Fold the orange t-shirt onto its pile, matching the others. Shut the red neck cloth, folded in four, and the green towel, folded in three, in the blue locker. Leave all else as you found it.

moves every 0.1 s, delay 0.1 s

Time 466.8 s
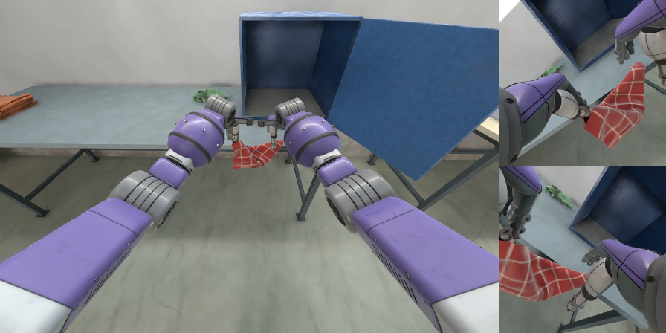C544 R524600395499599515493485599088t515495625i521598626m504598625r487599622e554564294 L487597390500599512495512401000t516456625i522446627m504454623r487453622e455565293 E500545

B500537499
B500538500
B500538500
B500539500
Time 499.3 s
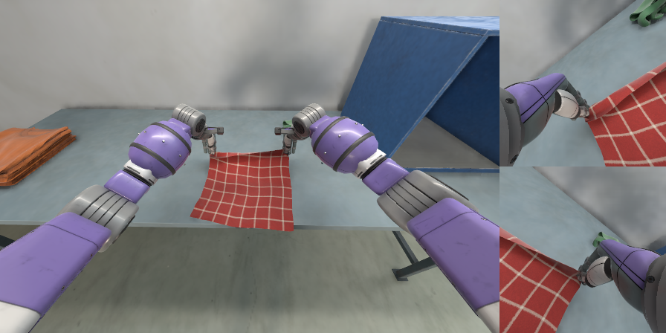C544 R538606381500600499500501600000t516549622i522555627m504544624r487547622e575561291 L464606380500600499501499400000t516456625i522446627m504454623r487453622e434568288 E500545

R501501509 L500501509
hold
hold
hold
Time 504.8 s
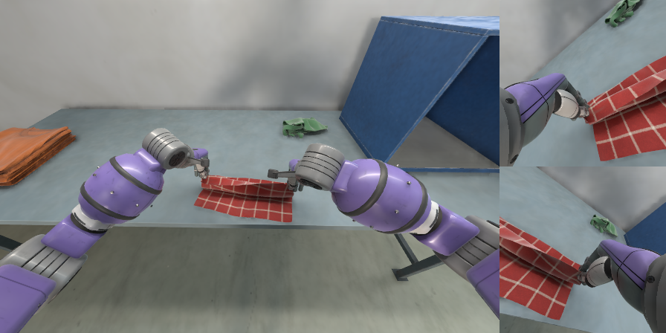C544 R534600331500600500517500599000t516549622i522555627m504544624r487547622e596569273 L462604347500600500490500401000t516456625i522446627m504454623r487453622e413578268 E500545

R503482517 L503487517
R503483518 L503487517
R503485519 L503489518
R504487520 L503493519
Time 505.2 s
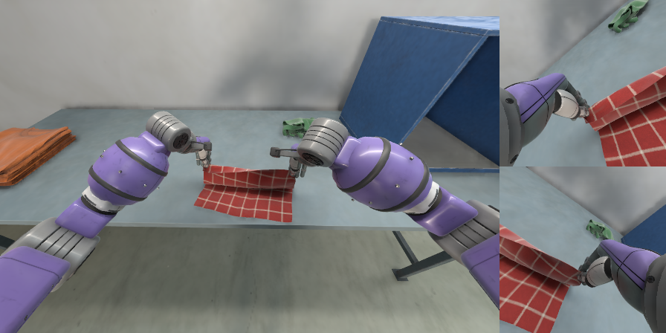C544 R536593339500600499517501598000t516549622i522555627m504544624r487547622e594565278 L464598355500600500490500401000t516456625i522446627m504454623r487453622e417575275 E500545

R504489520 L504495520
R504492521 L504496521
R504493522 L504497522
R504493523 L504498523
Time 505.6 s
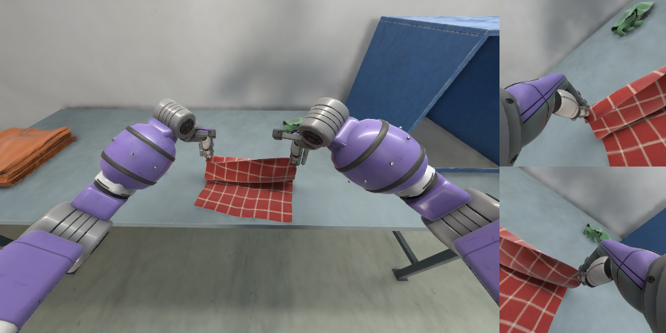C544 R537588347500600499517501598000t516549622i522555627m504544624r487547622e592562281 L465595364500600499490499401000t516456625i522446627m504454623r487453622e423572281 E500545

R504494523 L504498523
R504496520 L503499520
R503498514 L503499515
R501499507
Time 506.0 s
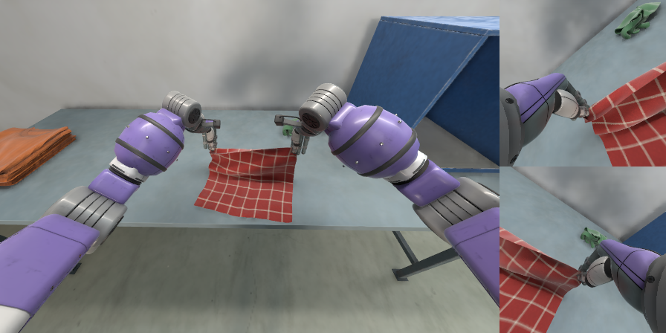C544 R539586357500600499517501598000t516549622i522555627m504544624r487547622e589560285 L467595373500600499490499401000t516456625i522446627m504454623r487453622e429568286 E500545

L500500502
hold
hold
hold
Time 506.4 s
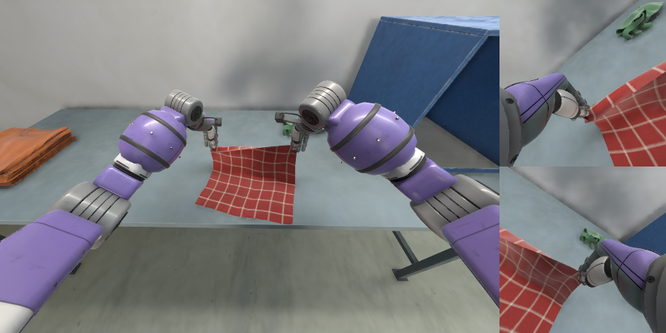C544 R539585359500600500517500598000t516549622i522555627m504544624r487547622e588559285 L467595375500600500490500401000t516456625i522446627m504454623r487453622e430567288 E500545

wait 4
R501500495500501500500e504498498 L501499496500501500500
R501500488e507499496 L501498491
R501501481501502500500e509502493 L501498486500502500500
R500502477500503500500 L502498483500503500500
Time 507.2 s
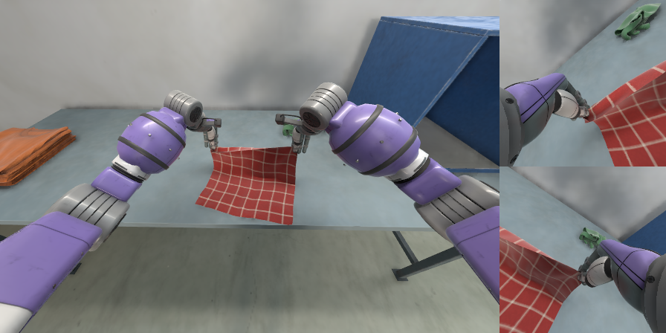C544 R539585356500600500518500598000t516549622i522555627m504544624r487547622e590559284 L467594373500600500489500401000t516456625i522446627m504454623r487453622e429568287 E500545

R499502477500503500500 L501499483500503500500
R499504478500503500500 L500501483500503500500
R498508479 L498504483
R496513480 L497508484
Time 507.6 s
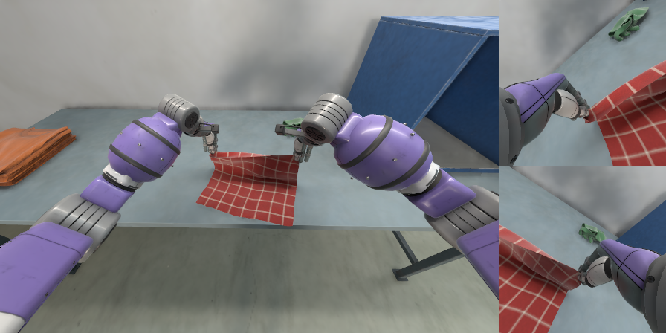C544 R539587347500600501522499598000t516549622i522555627m504544624r487547622e593561281 L468594366500600501485501401000t516455625i522446627m504454623r487453622e425571283 E500545

R495517482 L496512484e488507488
R495518483 L496514485
R495519482 L496514485
R496518482 L496513486
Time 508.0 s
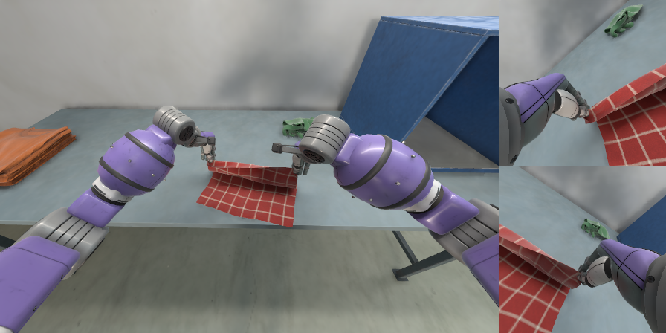C544 R537593338500600501523500597000t516549622i522555627m504544624r487547622e595566277 L466599359500600501484501401000t516455625i522446627m504454623r487453622e420574277 E500545

R496518483 L496513486
R496518483 L497514486
R496518483 L497515486
R496517483 L497514487
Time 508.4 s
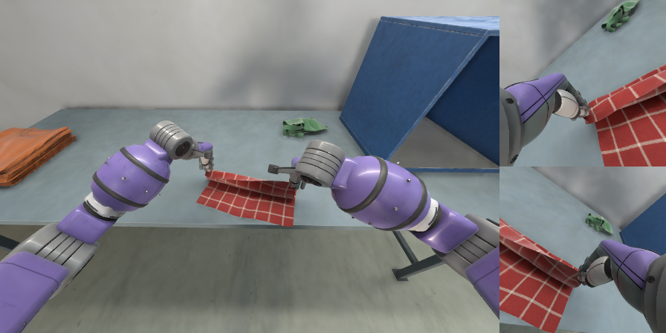C544 R536601331500600500523500597000t516549622i522555627m504544624r487547622e596570272 L465605353500600500484500401000t516455625i522446627m504454623r487453622e416578272 E500545

R496518483e502506492 L497514487
R496518483 L497514487
R496518483 L497514487
R496517483 L497513487
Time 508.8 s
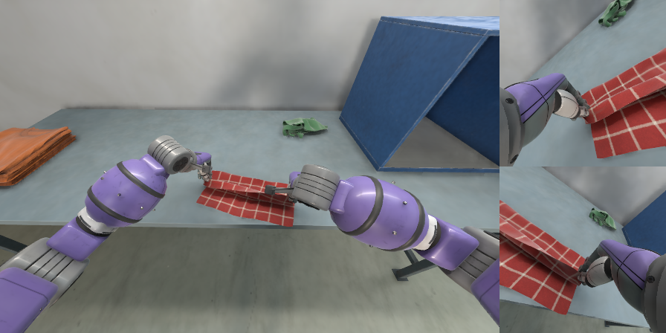C544 R534609323500600501523500597000t516549622i522555627m504544624r487547622e597573268 L464611347500600500484500401000t516455625i522446627m504454623r487453622e413581266 E500545

R496514486 L497510489
R498510490 L498507493
R499505495 L500504497
R500502499
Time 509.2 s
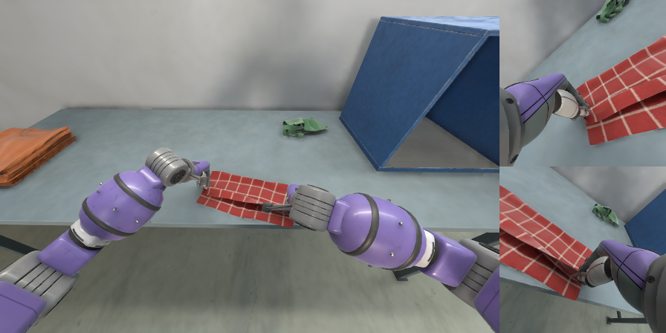C544 R533615317500600500523500597000t516549622i522555627m504544624r487547622e597576265 L462615342500600500484500401000t516455625i522446627m504454623r487453622e411582261 E500545

hold
hold
hold
R499506495 L498506495
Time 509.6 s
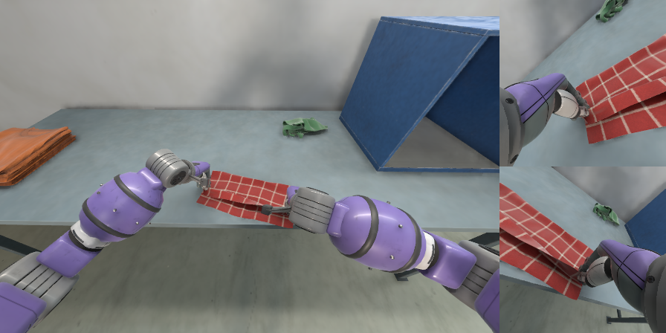C544 R532615317500600500523500597000t516549622i522555627m504544624r487547622e597577265 L462615342500600500484500401000t516455625i522446627m504454623r487453622e411582261 E500545

R497512490 L497511491499499500500
R498509492 L498509493
R499503497 L500503498500500500500
hold
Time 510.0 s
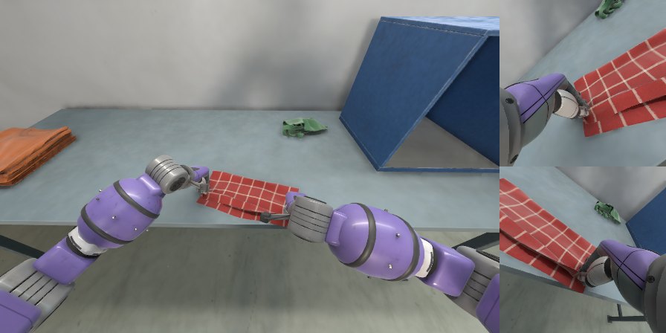C544 R532618314500600500523500597000t516549622i522555627m504544624r487547622e597578263 L462619340500600500485500401000t516455625i522446627m504454623r487453622e410583259 E500545

hold
hold
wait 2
R500502499499500500500t505535477i496470485m502491494 L499501498t505458474i496531484m501507496
R500503498t503523486i498480491m501498497r500505501 L499502496t503470483i497522490m501501498r500496500
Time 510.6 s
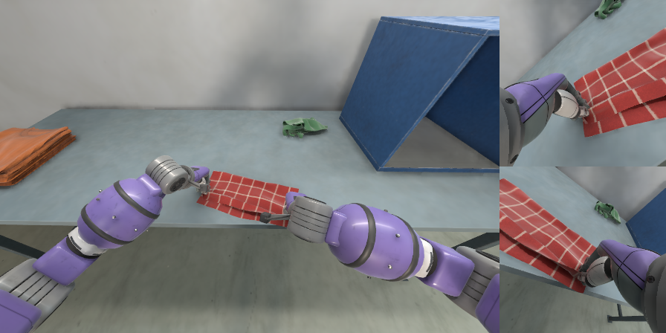C544 R532619314500600500523500597000t516549622i522555627m504544624r487547622e597578263 L462619340500600500485500401000t516455625i522446627m504454623r487453622e410583259 E500545

R500502498t500499498i499496497m500511501r500511500 Lt500495495i499501498m500489501r500489501
Rt499480502i500508498m500515501r500514500 Lt499514499i499491498m500485501r500485500
Rt499477503i503509499m500519502r500516500 Lt498519500i499488498m500483503
Rt498476503i502509498m500519502r500510500 Lt498521501i499488498m500482503r500491499
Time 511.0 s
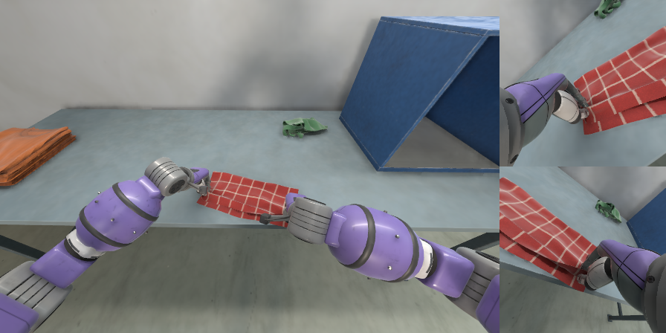C544 R532619314500600500523501597001t516541623i521559626m504555624r487558622e597578262 L462619339500600500485500401002t516460623i521442625m504443623r487441622e410584258 E500545

Rt499490501i501505500m500509501 Lt499510501i500494500m500492502r500494500
Rt500499500m500502500 Lt500501500m500498500
Ri499499501 Li500502501m500502500
Ri499499500
hold
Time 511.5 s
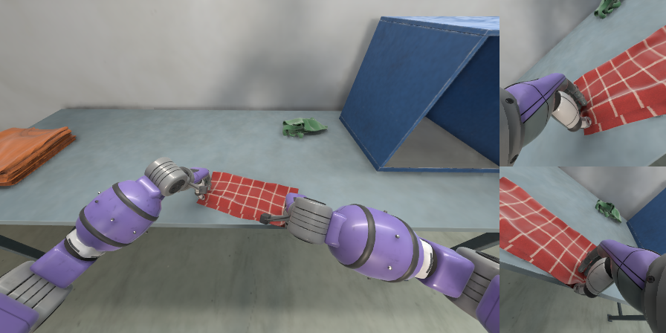C544 R532619314500600499523501597024t515527624i521567626m504566625r487566622e597578262 L462619339500600500485500401024t515473624i521433625m504433625r487433622e410584258 E500545

R500500499 L500500499
R499500496 L499501495
R498500493 L497501490501500500500
R497500491 L496500486
R497498491 L496499484
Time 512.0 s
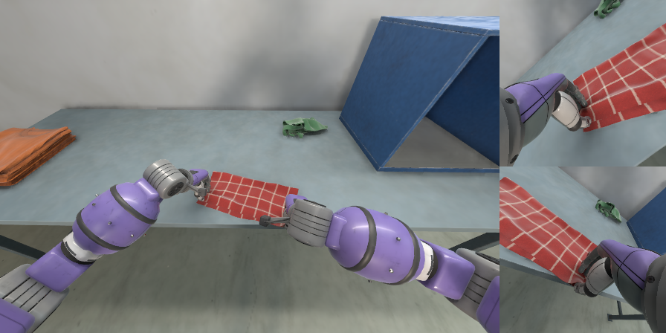C544 R531619312500600499523501597023t515527624i521566625m504566625r487566622e597579262 L461619337500600500485500401023t515472624i521434626m504434625r487433622e409584256 E500545

R498492493501499500500e501497503 L497493486
R499486495e501495505 L498486489
R500483498e499495506 L498483494
R500482501 L499482498
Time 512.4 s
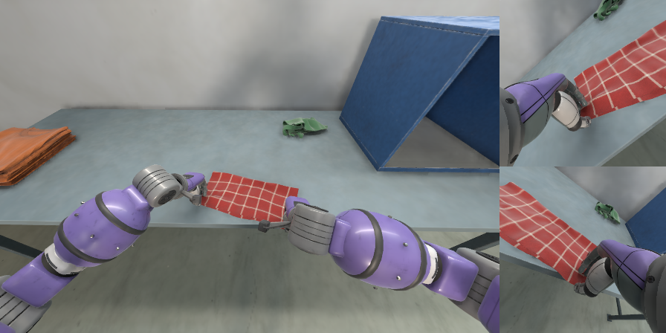C544 R530616309500600501522500598023t515528624i521566625m504566625r487566622e597578262 L460616331500600501485501401023t515472624i521434626m504434625r487433622e405583252 E500545

R501482504 L500482500e496492507
R502483506 L501482502
R502482509 L501483503
R502483511 L501484504
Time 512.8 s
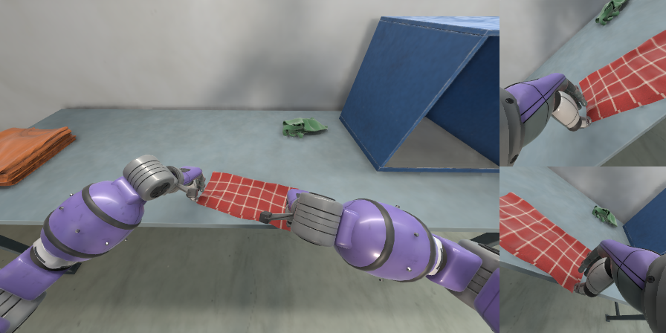C544 R531608310500600500522500598023t515528624i521566625m504566625r487566622e597576265 L460608330500600501485501401023t515472624i521434626m504434625r487433622e404580255 E500545

R502486511 L501485505
R502490509 L501490504
L501494503
R500498502
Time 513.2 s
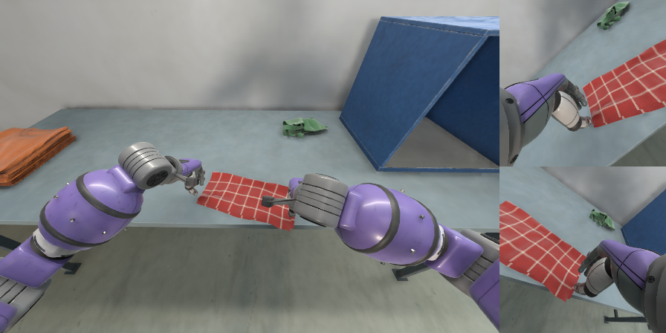C544 R532602314500600500522500598023t515528624i521566625m504566625r487566622e596574268 L460602332500600501485501401023t515472624i521434626m504434625r487433622e404578258 E500545

R500500500
hold
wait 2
B499499501
B499497504
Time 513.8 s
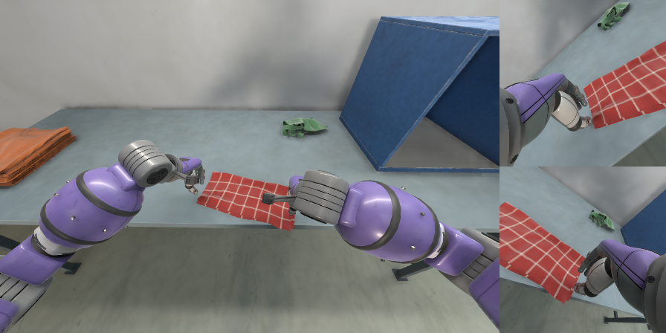C544 R532602315500600500522500598023t515528624i521566625m504566625r487566622e596574269 L460602332500600501485501401023t515472624i521434626m504434625r487433622e405578259 E500545

B500494508
B501490513
B501486517
B500483521
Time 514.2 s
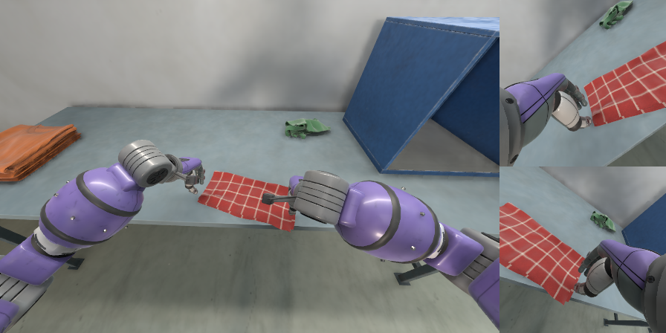C544 R532602315500600500522500598023t515528624i521566625m504566625r487566622e596574268 L460602332500600501485501401023t515472624i521434626m504434625r487433622e404578259 E500545

B500481525
B501478529
B501475533
B501473536
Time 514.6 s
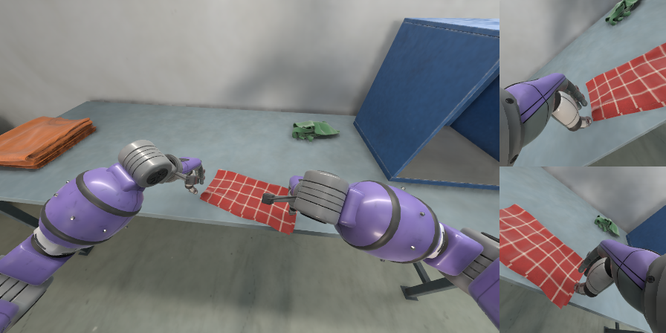C544 R532602315500600500522500598023t515528624i521566625m504566625r487566622e596574268 L460602332500600501485501401023t515472624i521434626m504434625r487433622e404578260 E500545

B501470539
B501468541
B502466543
B502464546
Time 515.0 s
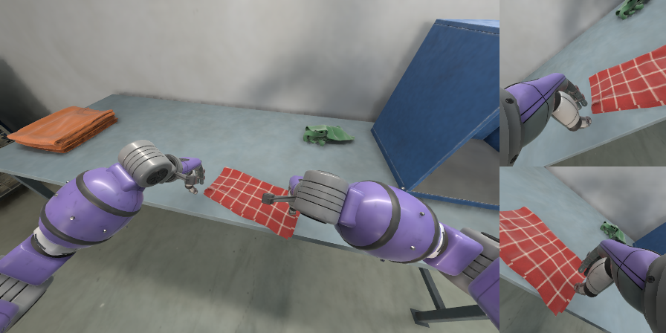C544 R532602315500600500522500598023t515528624i521566625m504566625r487566622e596574267 L460602332500600501485501401023t515472624i521434626m504434625r487433622e404578260 E500545

B502463548
B502463549
B502461551
B502460551
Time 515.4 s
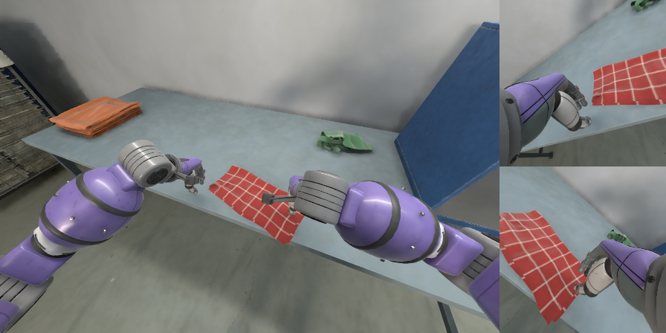C544 R532602315500600500522500598023t515528624i521566625m504566625r487566622e596574267 L460602332500600501485501401023t515472624i521434626m504434625r487433622e404578261 E500545

B502461550
B502462550
B502462550
B502462550
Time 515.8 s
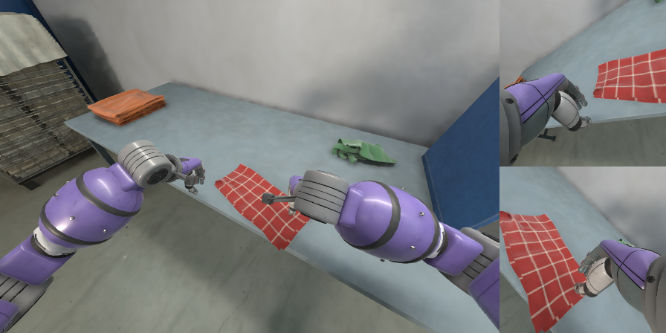C544 R532602315500600500522500598023t515528624i521566625m504566625r487566622e596574267 L460602332500600501485501401023t515472624i521434626m504434625r487433622e403578260 E500545

B502462548
B502464546
B502466544
B501469541
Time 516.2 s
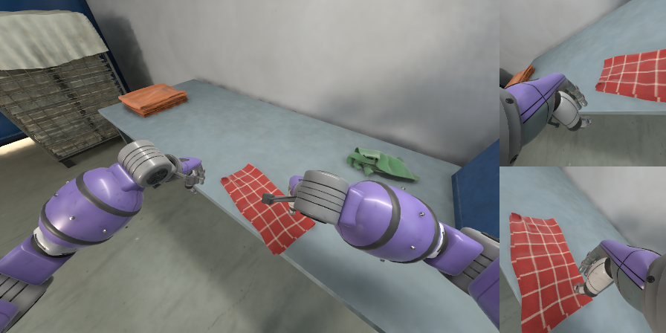C544 R532602315500600500522500598023t515528624i521566625m504566625r487566622e595574267 L460602332500600501485501401023t515472624i521434626m504434625r487433622e403578260 E500545

B501471538
B501473535
B501475532
B501478529
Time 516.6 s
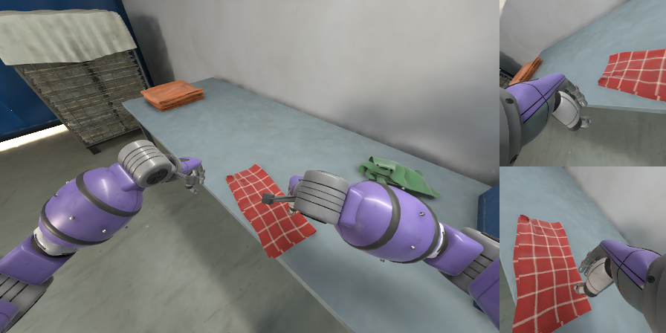C544 R532602315500600500522500598023t515528624i521566625m504566625r487566622e596574268 L460602332500600501485501401023t515472624i521434626m504434625r487433622e404578260 E500545

B500481524
B500484520
B500488516
B500491512
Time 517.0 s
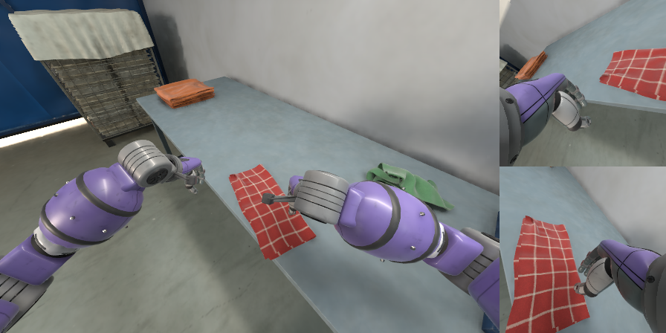C544 R532602315500600500522500598023t515528624i521566625m504566625r487566622e596574268 L460602332500600501485501401023t515472624i521434626m504434625r487433622e404578259 E500545

B500494508
hold
hold
hold
